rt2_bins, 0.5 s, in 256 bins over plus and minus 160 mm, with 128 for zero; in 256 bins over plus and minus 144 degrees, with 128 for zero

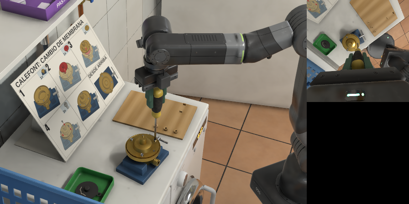R 482 -222 241, 0 0 -100, -99 -16 0, 29. Camera 923 725 1152, -31 -68 -66, -91 40 1

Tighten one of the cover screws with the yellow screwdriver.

0 128 128 128 128 128 74 210
